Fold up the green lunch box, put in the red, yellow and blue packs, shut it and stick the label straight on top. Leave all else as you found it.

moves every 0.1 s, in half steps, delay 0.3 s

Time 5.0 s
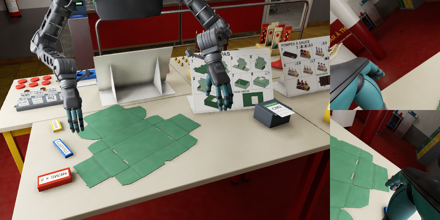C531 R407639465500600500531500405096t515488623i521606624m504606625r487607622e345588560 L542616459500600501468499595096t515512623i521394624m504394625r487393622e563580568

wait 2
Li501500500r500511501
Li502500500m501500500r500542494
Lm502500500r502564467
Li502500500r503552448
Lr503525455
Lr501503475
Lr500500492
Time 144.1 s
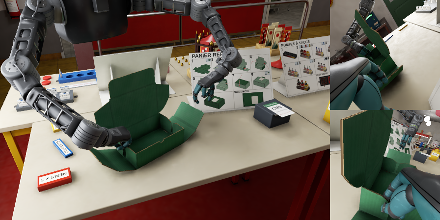C531 R451653442493593537580483558000t511543623i519556627m501554626r490532592e370583456 L539642505487599493588515545056t515489625i523418626m506418625r490459566e541555590

L475494477498500504500e496496485
L467480470498500504500
L461486469498500504500
Rr500497496 L453486465496498508500
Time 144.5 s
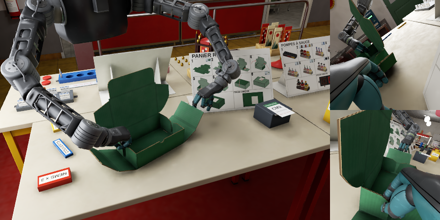C531 R451653442493593537579483558000t511544623i519556627m504555626r491533590e370583456 L537652504483598492587519545056t515489625i523418626m506418625r490459566e538564586

Rr501495492 L452480464493494510500
Rr501495492 L451476462491492514500
Rr501495493 L448476462491490517500m500499501
Rr500498499 L445480461491488517500
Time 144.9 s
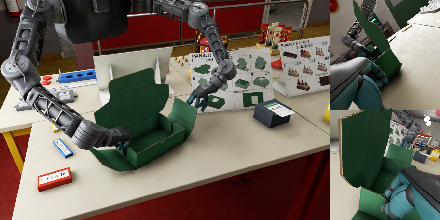C531 R451653441493593537580483558000t511544623i519556627m504555626r491532589e370583456 L529648497479597489586523545056t515489625i523418626m506418625r490459566e538563583

Rr500501504 L442486461489488516500
L444494462489488516500m500499500
Rr499505506 L445500461488488517500
Rr499506507 L448506464489488516500
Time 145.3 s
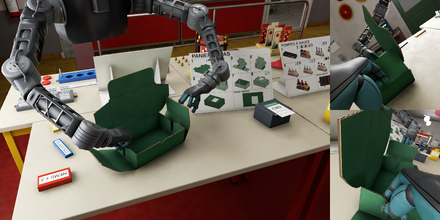C531 R451653441492593537580483558000t511544623i519556627m504555626r492527581e371583456 L518644489470593481579536550056t515489625i523418626m506418626r490459566e537565583

Rr499506506 L453512468490488513500
Rr499506507 L461516475493490508500
Rr500503504 L470514480497492502500m500499500
Rr501500501 L482510489500496500500m500498500
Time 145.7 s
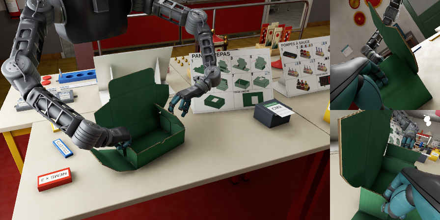C531 R451653441492593537580483558000t511544623i519556627m504555626r491531588e371583456 L507644481462588472571547553056t515489625i523418626m506418626r490459566e535570582

Lm500497500
Rr501494493
Rr500494492 Lm500497501
Rr499495491
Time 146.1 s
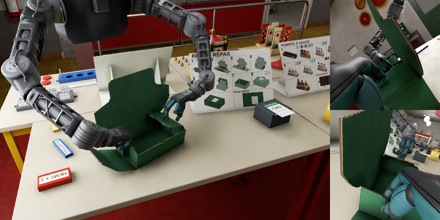C531 R451653441492593537580483558000t511544623i519556627m504555626r491535592e371583456 L502645477461586468567550555055t515489625i523418626m506419625r490459566e534574581

Rr500499498
Rr500501503
Rr500502504 Lt500498500i501502500m500501501
L508498511503502498500t500495500i500504500m500504501
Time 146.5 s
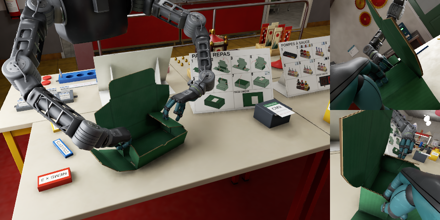C531 R451653441492592537580483558000t511544623i519556627m504555626r491528583e371583456 L502645477461586468567550555056t515489625i523418626m506417625r490459566e533574581

L527488525505504494500i500504500m500505501
R496508505501500502500 L548484539509510488500t500495500i500505500m500505500
L561486547512516483500t500496500i500505500m500506500
L565490549515518481500t500499500i500502500m500502500
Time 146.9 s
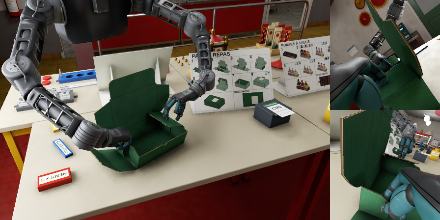C531 R451653441492592537580484558000t511544623i519556627m504555626r491530586e371583456 L503645478462587469568549555052t515486625i524420626m506418626r490459566e534573581

R496504501 L565494549515516481500t501489498i499506499m500506498r500500499e513452500
L562496548514514479500t501479496i499511498m500511497r500500497e512458503
L557496545513512480500t500499500i500501500m500501500r500501500e509466506
L541478534512508483500t499507501
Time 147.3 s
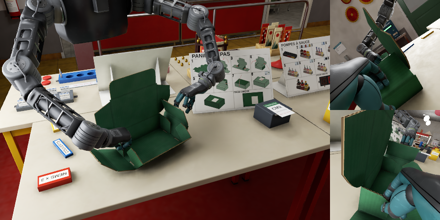C531 R451654442492592538580483558000t511544623i519556627m504555626r491530586e371583456 L515642487469593480578537551043t515482625i524425626m506424626r490459566e537566584

L527448522511504484500i501494501
L504428505509496483500
L482422489509486483500m500499500
L465440464509482488500
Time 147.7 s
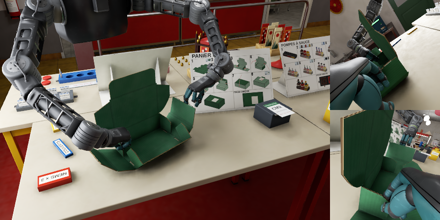C531 R451654442492592538580483558000t511544623i519556627m504555626r491530586e371583456 L526639496480597489585522548035t515478624i523427625m506427625r490460565e539558585

L458464439507484492500
L455486421504488495500
L454494417504490495500
L454498417503490498500
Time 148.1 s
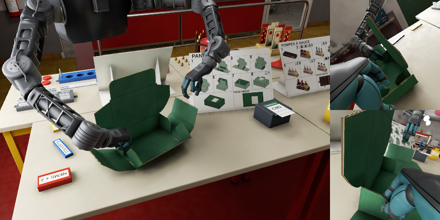C531 R451654442492592538580483558000t511544623i519556627m504555626r491530586e371583456 L523626492491599494582510556040t515481624i524426626m506426625r490460565e541545588

L456498416502490496500
L467500437500492497500
hold
L498500497
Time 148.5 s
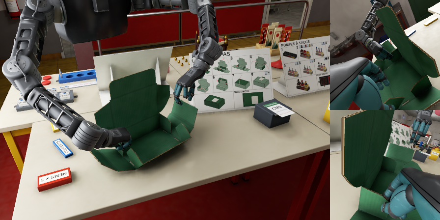C531 R451654441492592538580484558000t511544623i519556627m504555626r491530586e371583457 L514624475494600497578506562040t515481624i524426626m506426625r490460565e536543573

L500500503500500500500
hold
Rr500500498
Rr501496490
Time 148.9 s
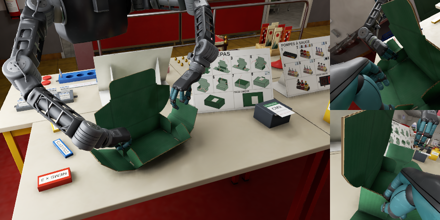C531 R451654442492592538580483558000t511544623i519556627m504555626r491530586e371583457 L511624469496600497576505564040t515481624i524426626m506426625r490460565e532543566

hold
Rr501498491
Rr500500495
Rr500501496
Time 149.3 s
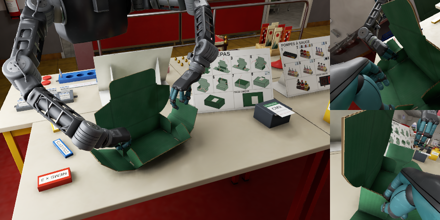C531 R451654441492592538580483558000t511544623i519556627m504555626r491528581e371583456 L511624469496600497576505564040t515481624i524426626m506426625r490460565e532543566

Rr500502496
hold
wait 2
R498504504495498496500 L501536492t500495500i500505500m500505500
R498504504490498493500 L501570482502502499500
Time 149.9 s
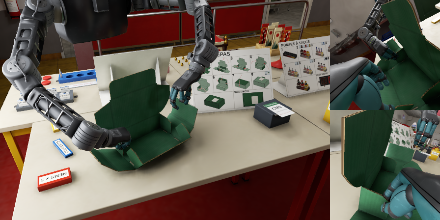C531 R451654441492592538580483558000t511544623i519556627m504555626r492529571e371583456 L511624469496600497576505564040t515481624i524426626m506426625r490460565e532543566

R495504504488500491500 L497586480i500506500m500505500
R494504502488500491500 L497574482t500496500i500506500m500505500
L501562492500500497500t500497500i500506500m500505500
L500552497t500497500i500506500m500505500
